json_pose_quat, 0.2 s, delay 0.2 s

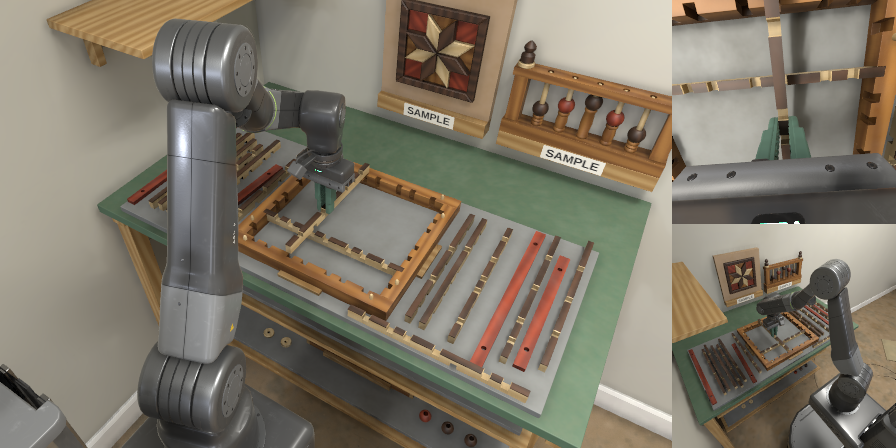R 543 88 901, -3 0 -100, 0 100 0, 11. Base. Camera -165 -384 1661, 61 39 -69, 53 -85 -1
{"arm": {"position": [0.543, 0.088, 0.901], "rotation": [0.014, 0.000, -1.000, 0.000], "gripper": 0.011}, "base": [0.000, 0.000, 0.000]}

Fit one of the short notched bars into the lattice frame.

{"arm": {"position": [0.543, 0.090, 0.901], "rotation": [0.015, 0.001, -1.000, 0.001], "gripper": 0.000}}
